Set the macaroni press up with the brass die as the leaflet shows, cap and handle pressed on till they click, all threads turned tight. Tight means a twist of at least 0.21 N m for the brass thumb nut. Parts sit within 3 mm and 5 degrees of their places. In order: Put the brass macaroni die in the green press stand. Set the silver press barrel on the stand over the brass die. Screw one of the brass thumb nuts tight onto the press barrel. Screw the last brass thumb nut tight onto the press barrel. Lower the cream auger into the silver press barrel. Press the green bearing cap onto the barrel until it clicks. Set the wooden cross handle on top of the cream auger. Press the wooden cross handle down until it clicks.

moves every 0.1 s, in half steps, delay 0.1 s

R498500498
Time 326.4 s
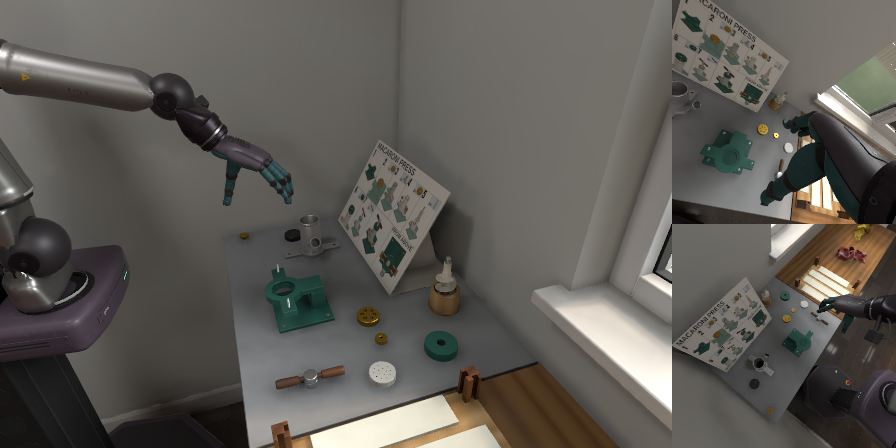C530 R456591434500600500599500513096t515488623i521606624m504606625r487607622l472604602e345515413

hold
Ri501500500r500489501l500498501
Ri502500500m501500500r500458494l502476507
Rm502500500r502436467l506446496
Rm502500500r503448447l507438468
Ri501500500r502475456l504461454
Rl502488462
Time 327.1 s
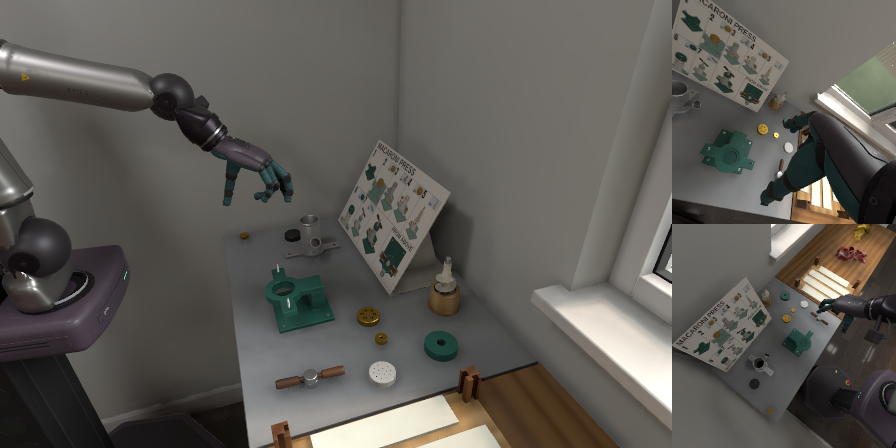C530 R456591434500600500599500513096t515488623i523606624m506606625r490540581l478542587e345515414

Rl500500484
Rr500501495l501500495
B502505506
B507517519
Rl500501499 B514531535
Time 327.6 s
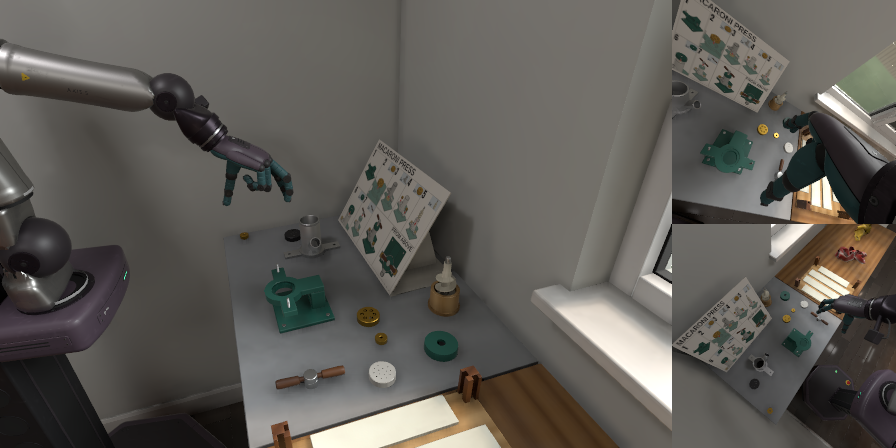C530 R456591435500600500599500514096t515488623i524605624m506606625r490540567l479538561e345515414

B517540545
B517540544
B513530534
R497496493 B506514517
hold
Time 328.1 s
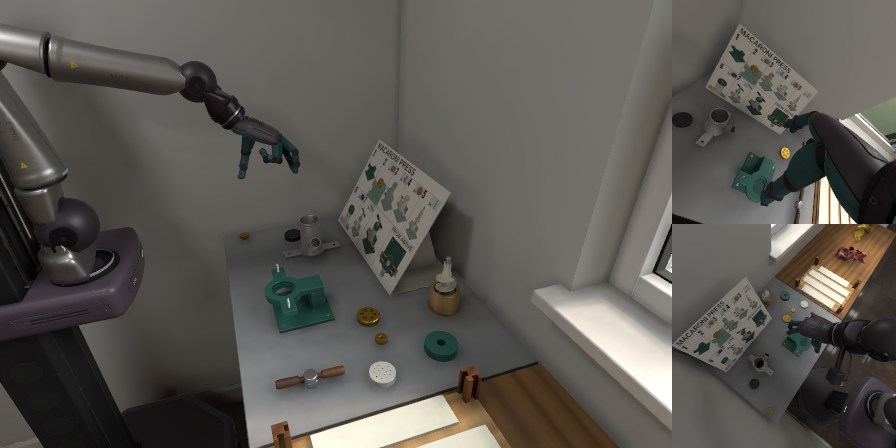C530 R457591471500600499596501527096t515488623i524605624m506606625r490540566l479539560e350515434

hold
hold
hold
hold
hold
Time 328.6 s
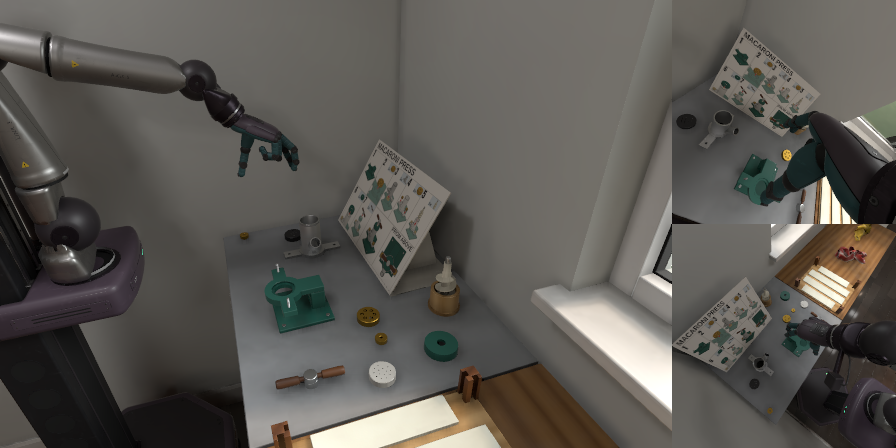C530 R456591471500600500596500528096t515488623i524605624m506606625r490540566l479539560e349515434

hold
R499500498
R499508498e500508500
R499524498e500524500
R499542498e502540500
R499560498e504550501
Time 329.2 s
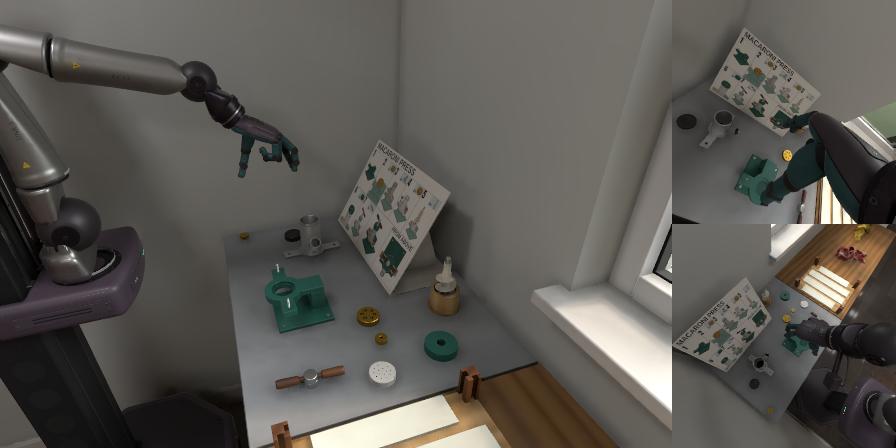C530 R456592472500600500596500528096t515488623i524605624m506606625r490540566l479539560e350516435

R500562500e504554501
R500560500e502556500
R500554500e500558500
R499544498e496558499
R499528498e496542499
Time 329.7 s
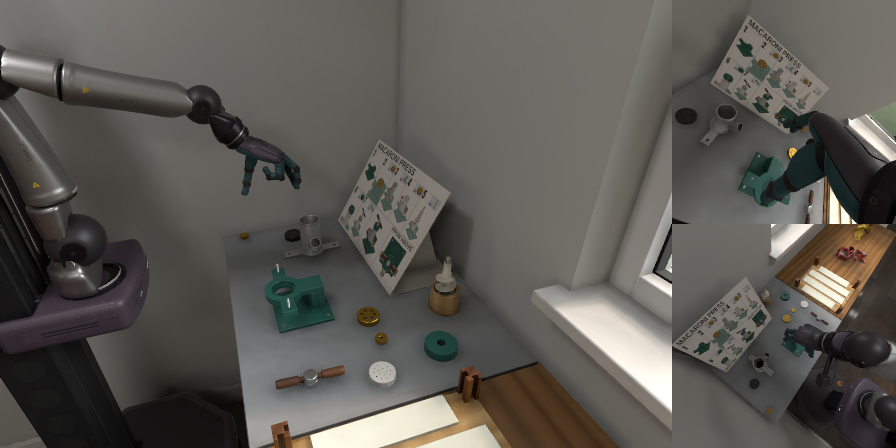C530 R456605472500600500596500528096t515488623i524605624m506606625r490540566l479539560e350529435

hold
hold
hold
hold
R518510484500498500500t500511501i500485501m500488500
R540520471500496500500
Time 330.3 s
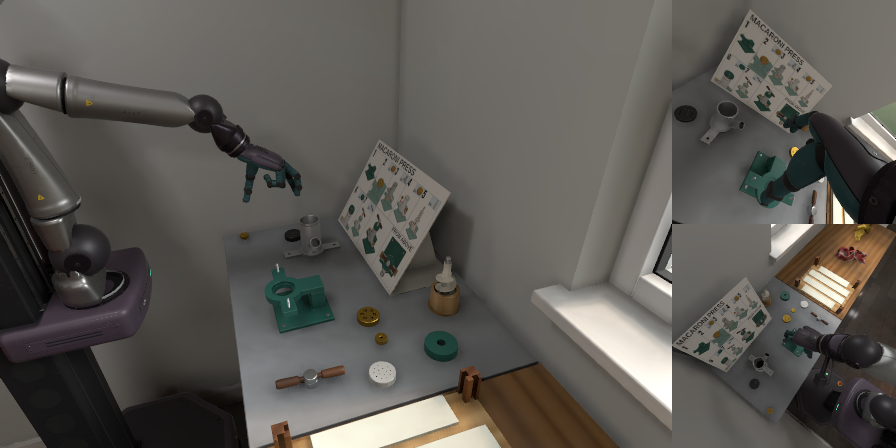C530 R456607472500600500596500528096t515488623i524605624m506606625r490540566l479539560e349532435

R567534453500492500500t500513501m500488500
R586544443500488500500t500505500m500495500
R597554433500486500500m500499500
R602560430500484498500t500510501i500495501m500496500r500500498l500500499
R604566429500484498500t500501500i500499500m500499500r500500499l501500500
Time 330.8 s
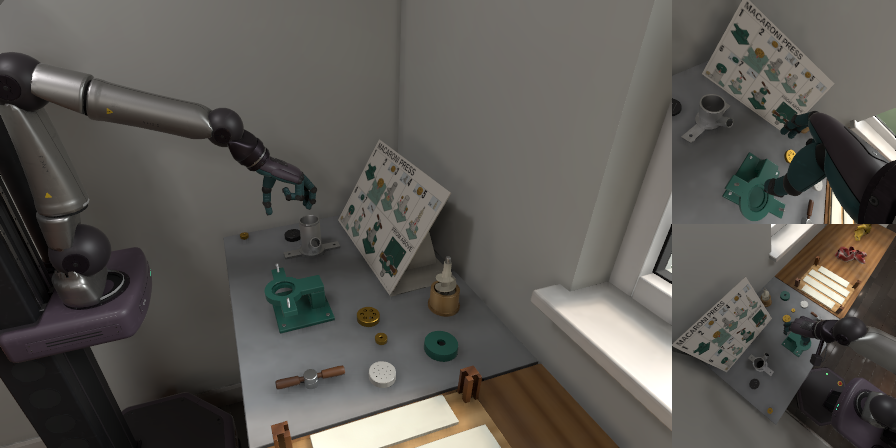C530 R470615462499600500594501534075t515501624i524590625m506593625r490540566l479539560e366532440

R602570428500484498500t500509500i500496500m500495500r500500499l500500499
R600576430500484498500t500497499i500503499m500499500r500500501l500500501
R597580431500482498500
R594586435500482498500i500503500m500501500
R589592438500484498500t500498500
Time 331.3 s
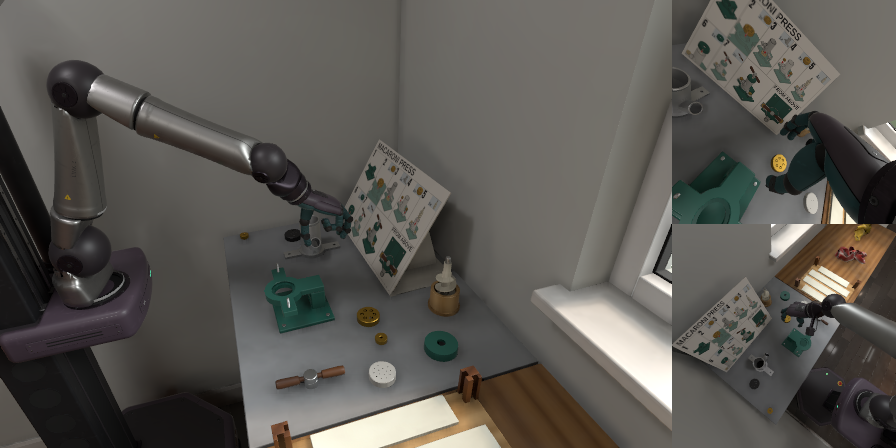C530 R491629449499600500589501545070t515505624i524590625m506589625r490540566l478539560e391539438

R582598442500484498500
R575604446500484498500
R562604456500484498500
R550602465500486498500
R533592475500488498500
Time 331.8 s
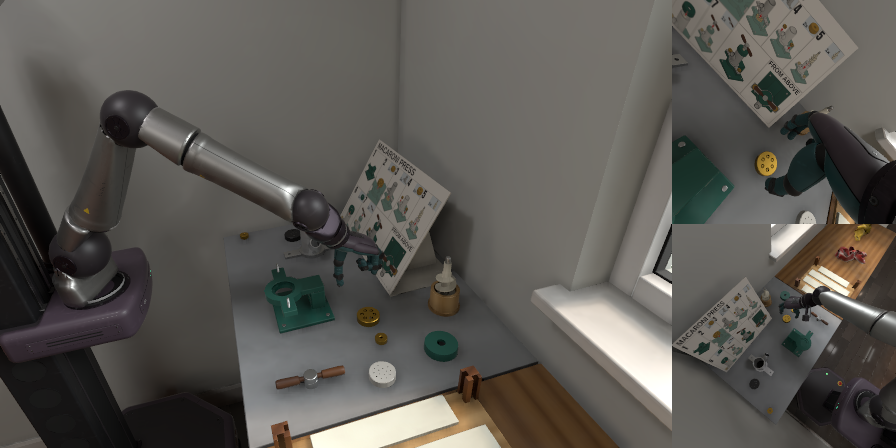C530 R505647439499600500584501554071t515503624i524590625m506590625r490540566l478539560e409550430

R520580484500490498500
R511568490
R505558495500496500500
R502538499
R500520500
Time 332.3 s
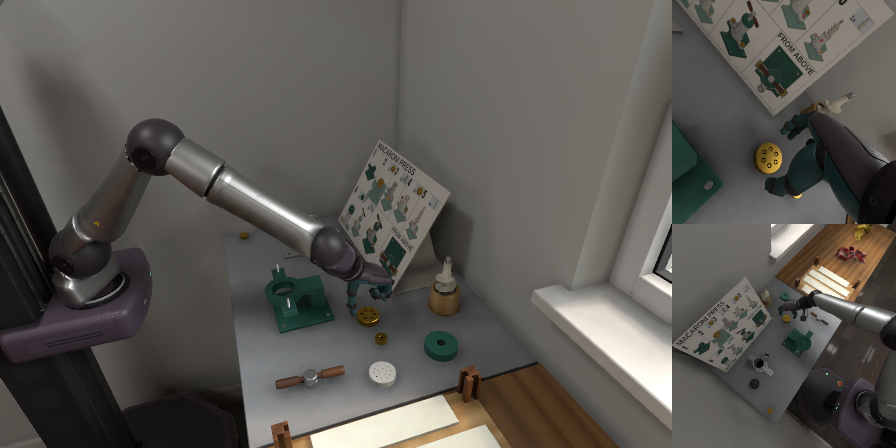C530 R510663436500600500581500559071t515503624i524590625m506590625r490540566l478539560e419560424

hold
hold
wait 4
R496496499
hold
hold
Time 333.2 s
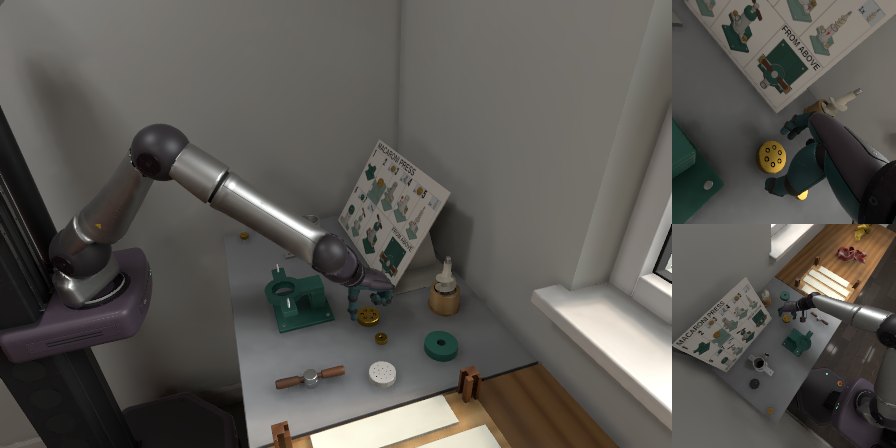C530 R510666436500600500580500560071t515503624i524590625m506590625r490540566l478539560e420561423

R498498500
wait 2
R498506501
R497514503t500505500i500495500m500496500
R497526503
R498532501t500502500i500499500m500499500
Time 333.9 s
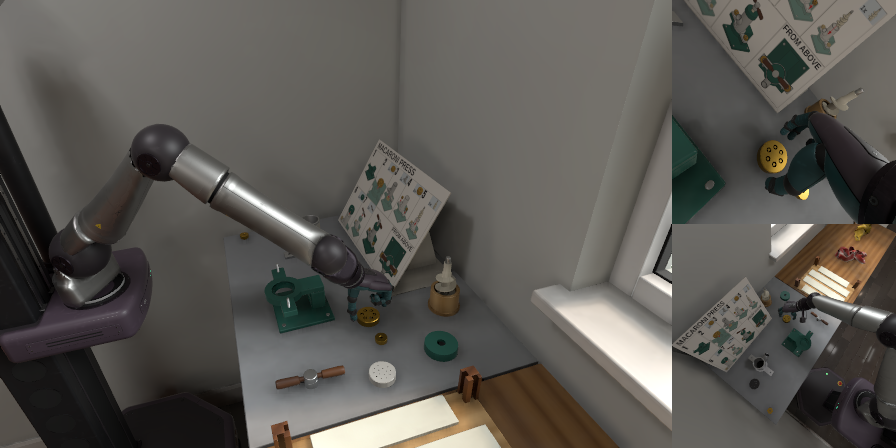C530 R510667436500600500580500560067t515505624i524588625m506588625r490540566l478539560e420561423

R498526500t500507500i500498500m500497500r500500499l501500499
Rt500501500i500499500m500499500r501500500l501500500
Rt500507500i500496500m500496500r500500499l501500499
Rt500505500i500495500m500494500r500500501l500500501
Rt500511500i500488500m500488500
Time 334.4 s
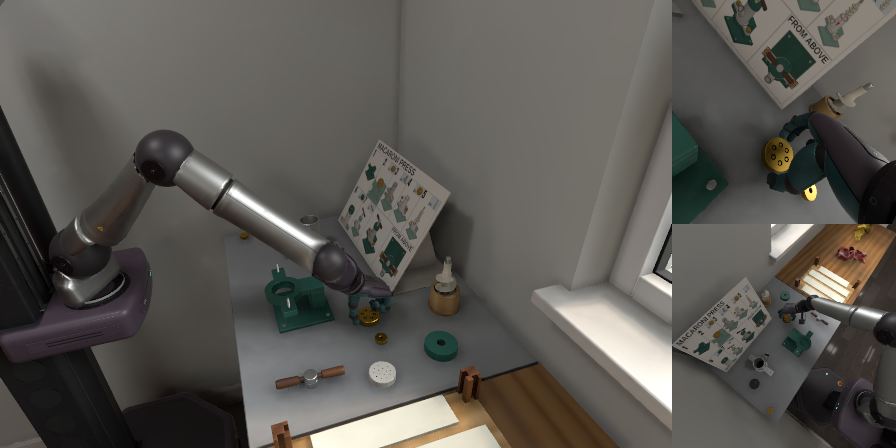C530 R510671436500600500580500560057t515512624i524584625m506584625r490540566l479539559e422564422

Rt500510500i500488500m500488500
Rt500500499i500501500m500501500r500500499l500500499
Rt500507499i499500500m500500499r500500498l500500498
R498500500t501514498i499497499m500497498r500500497l501500497
Rt501517498i499493499m500494498r500500497
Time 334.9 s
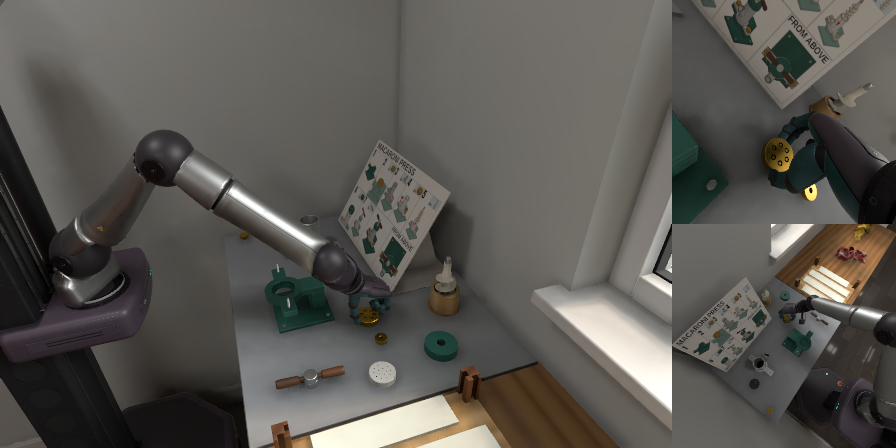C530 R510671436500600500580500560047t515516624i523579626m506579625r490540565l479539558e422564422

Rt501518497i499490498m500491498r500500497l501501497
Rm500490498r500500497
Rr500500497l500500498
Rm500491498r500500497l500500498
Rl500500498
Rr500501497l500501498
R498496500
R496478499l500501498
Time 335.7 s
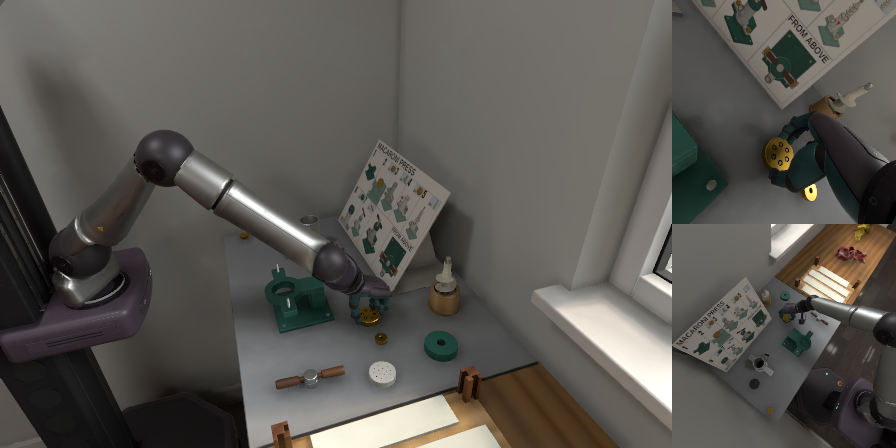C530 R510671436499600500580501560046t515517624i523578625m506578625r490540559l479540553e422564422

R492456500500498500500r500501498
R481428502500496500500
R466412506500494500500
R439404512500490500500r499502499l500501499
R414406516500490500500
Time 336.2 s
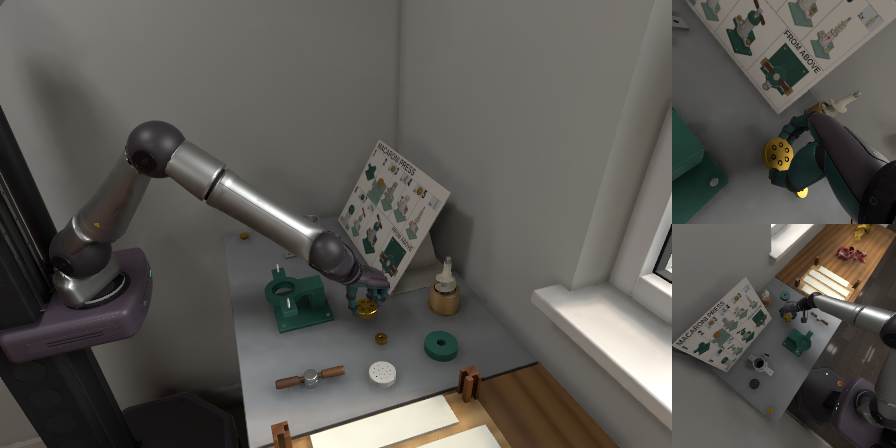C530 R507661436500600500579501561046t515517624i523578625m506578625r490541556l478541551e415556424

R390418518500488500500e405422516
R375434521500488500500
R367452523500488500500
R364466524500488502500
R371478522500488502500
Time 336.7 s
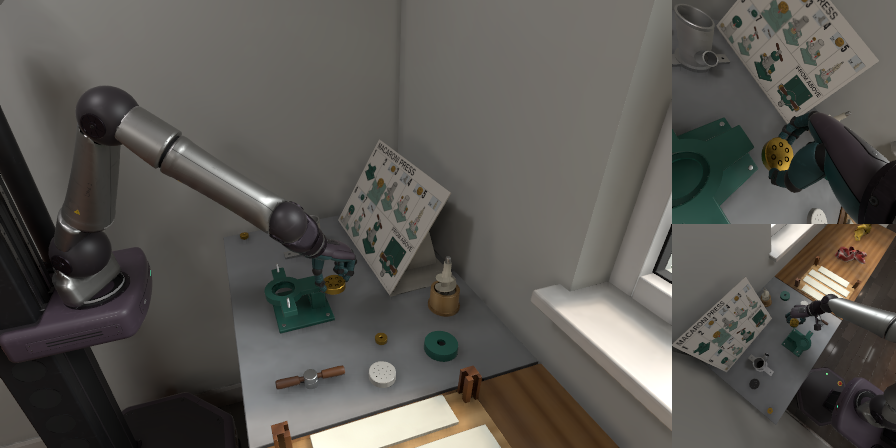C530 R485647440500600500574500567046t515517624i523578625m506578625r490543556l478542551e395541426

R382488520500488502500
R397496518
R414504516502492500500
R436514511
R455524506
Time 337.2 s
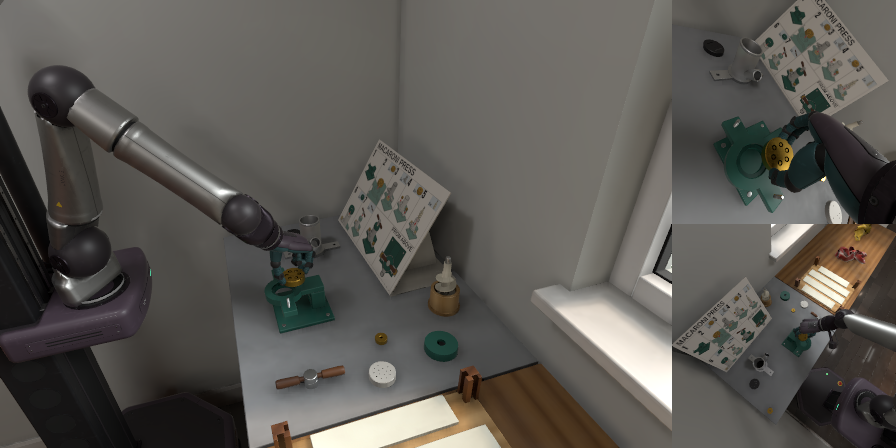C530 R466645444500600499570500572046t515517624i523578625m506578625r490543556l478542551e382536428

R475520502
R485512501
hold
hold
R498498500
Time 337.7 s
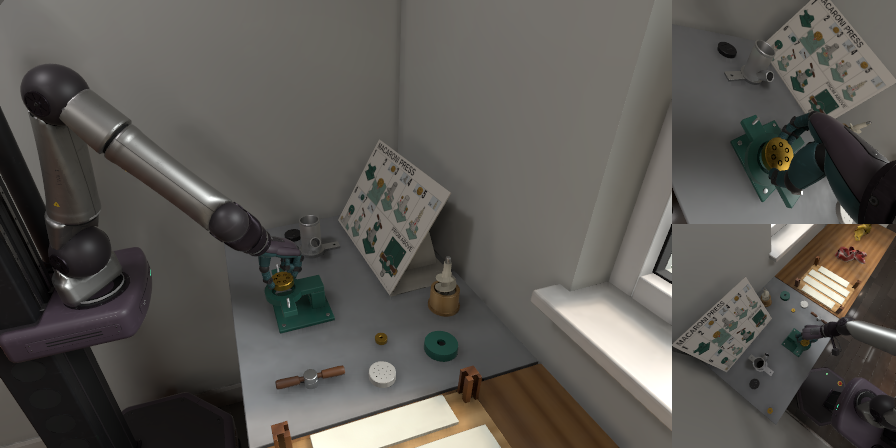C530 R460649445500600500569500573046t515517624i523578625m506578625r490543556l478542551e381536427

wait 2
R498500500
R498504500
R498508500
R498510500
R498512500
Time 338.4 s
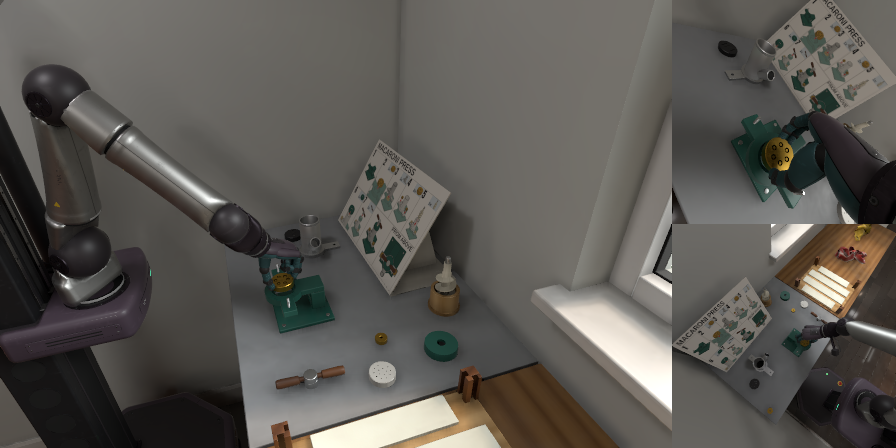C530 R460650445500600500569500573046t515517624i523578625m506578625r490543556l478542551e382536427

R498512500
R499514498
R499514498
R498514500
R498512500
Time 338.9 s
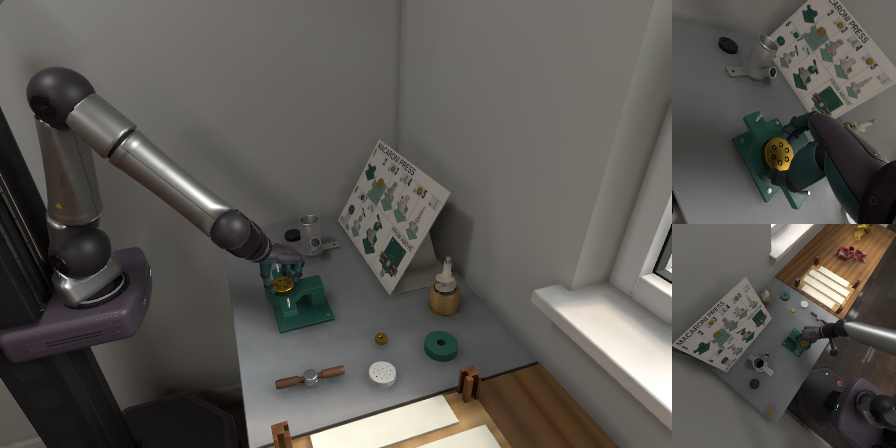C530 R460653445500600500569500572046t515517624i523578625m506578625r490543556l478542551e384537426

R498508500
R498498500
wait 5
Rt501513498i500494500m500494499
Rt500504500i500498500m500498500
Rt500499500i500501500m500501500
Rt500497500i500503500m500503500
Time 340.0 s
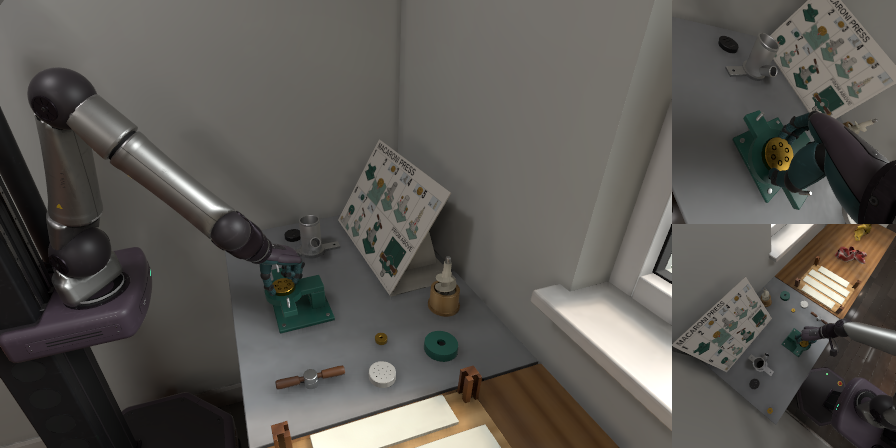C530 R460654445500600500569500573047t515516624i524579625m506578625r490543556l478542551e384537426

Rt500494500i500505500m500505500
Rt500493500i500506500m500507500r500499502l500499501
Rt500495500i500503500m500505500r500498506l500498503
Rt500498500m500502500r500498505l500498505
R498494500t500496500i500503500m500504500r500498504l501499503
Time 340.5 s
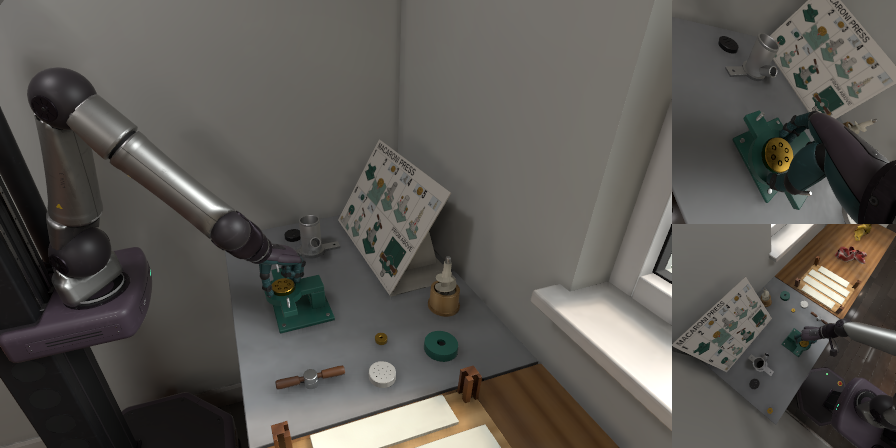C530 R460653445500600500569500573061t515509624i524585625m506585625r490541559l478541553e384537426

R498470500r500498504l501499505
R500446508500496500500t500493500i500507500m500506500
R504434532500484500500t500494500i500506500m500506500r500500502l501499504
R509436562500470500500i500505500r500501502
R514448586500460500500
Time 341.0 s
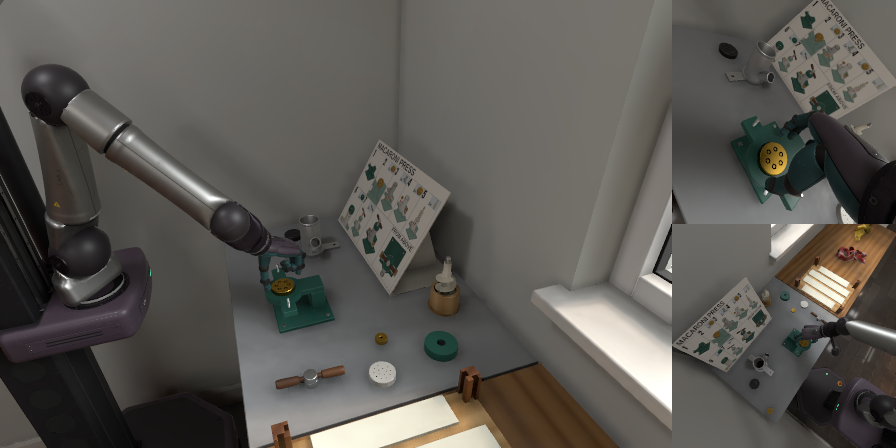C530 R460647446500600500567500574073t515503625i524591625m506591625r490539564l479539558e381535428

R517462599500454500500
R517474605500452500500
R519480608500450500500
R519484608500450500500
R519486608500450500500
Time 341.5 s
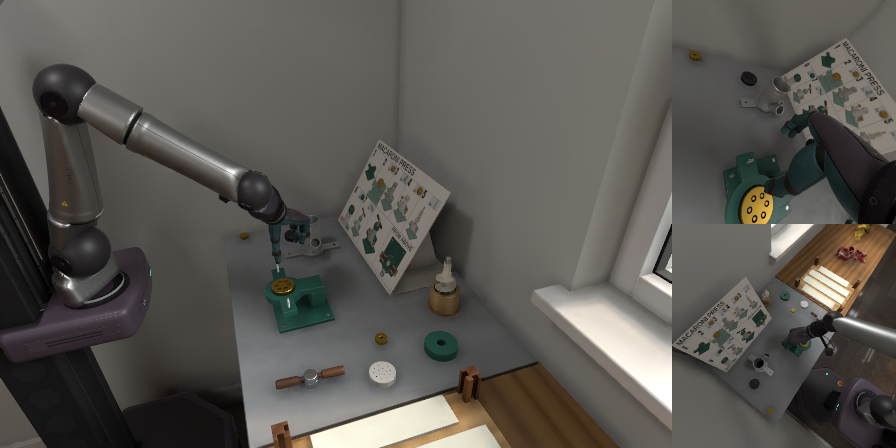C530 R465640467500600500539500592078t515500625i524593625m506593625r490540566l479539560e387537431

R519490608500450500500
R516492609502450500500
R516494609502450500500
R516496609502450500500
R519500606500450498500
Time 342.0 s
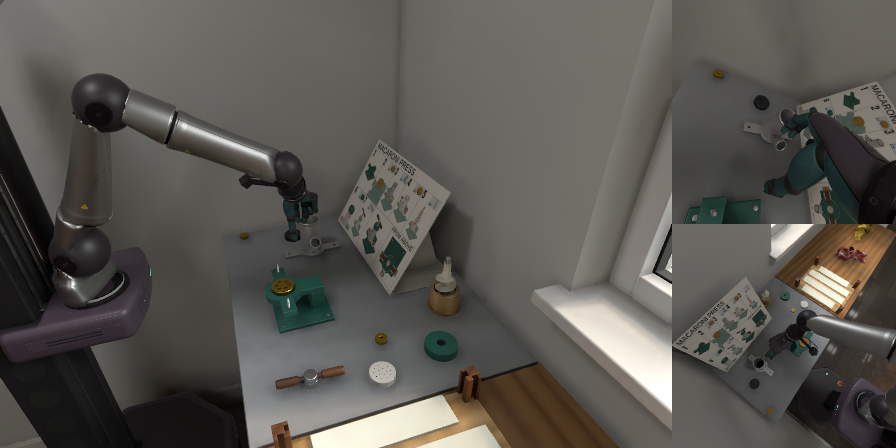C530 R468638489499600500505501600078t515500625i524593625m506593625r490540566l479539560e400544435

R518502603500452498500
R516506593500458498500
R513510581500466500500
R510518560502476500500
R506524543502484500500
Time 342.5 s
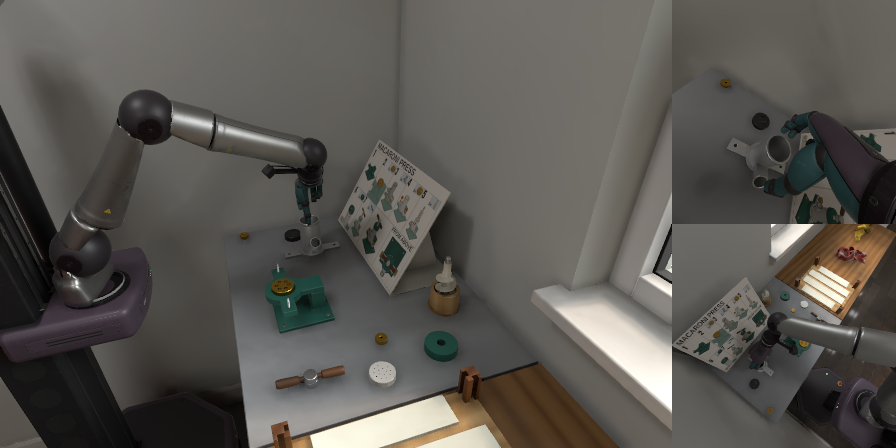C530 R472639508500600499476501597078t515500625i524593625m506593625r490540566l479539560e413553443

hold
hold
R500502502
hold
hold
